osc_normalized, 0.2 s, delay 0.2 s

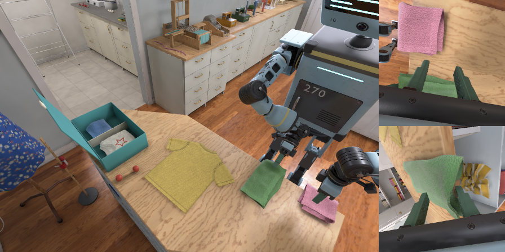R 388 -11 29, 78 2 -62, -62 -1 -78, 50. L 497 175 149, 0 1 -100, 100 0 0, 46. Base. Camera 1064 49 818, -51 -50 -70, -70 72 0

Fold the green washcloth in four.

[0.000, 0.000, 0.000, 0.000, 0.000, 0.000, 0.27, 0.000, 0.000, 0.000, 0.000, 0.000, 0.000, 0.16, 0.000, 0.000, 0.000]
